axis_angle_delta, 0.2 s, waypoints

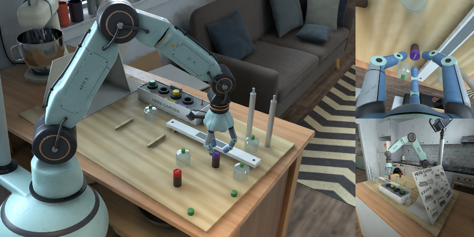R 366 -301 88, 1 0 -100, 100 -6 1, 37, tips 0 -27 146, 23 13 147, -23 13 146. Base. Camera -556 -840 889, 67 51 -54, 60 -80 0

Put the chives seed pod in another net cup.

position: 0.0 0.1 -0.9; rotation: -0.45 0.56 -0.70 0.4; gripper: 3.6; thumb: 0.0 0.2 0.0; index: -0.2 -0.1 0.0; middle: 0.2 -0.1 0.0
